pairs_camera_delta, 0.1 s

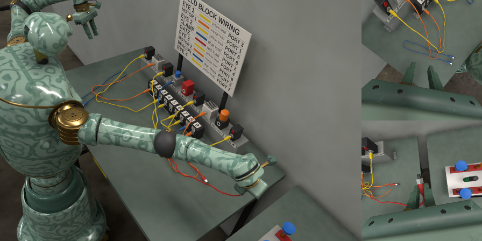R 221 215 991, 24 41 88, 69 57 -45, 13. L -425 -413 1485, 20 78 60, -43 62 -66, 32. Base. Camera 1937, 12 -69 -71

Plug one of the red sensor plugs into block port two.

R: position x=+6 y=-9 z=+42 rotation rx=-4.9 ry=-4.4 rz=+2.7 grip=-13 | L: position x=+0 y=+0 z=+0 | base forward=+0 left=+0 turn_left=+0.0
